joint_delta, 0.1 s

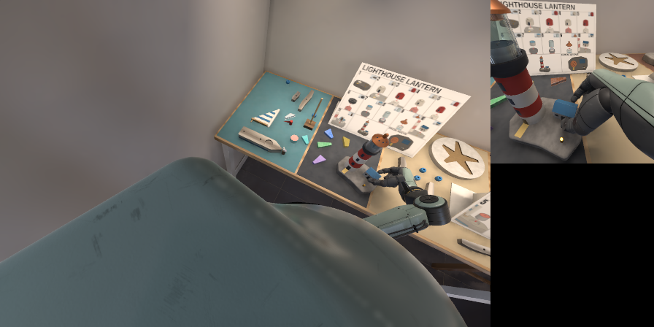R joints 19 22 85 38 -78 -5, 702 -36 65, 1 54 -84, 100 -2 0, 29, tips 20 23 149, 19 90 150, 8 52 89, -13 48 80. Torso joints 667. Base. Head 53 63. Camera 68 51 788, 28 37 -89, 80 -60 0

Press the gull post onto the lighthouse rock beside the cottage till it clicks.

R520521518505457510502t500500500i500500500m500500500r500500499 B500500500
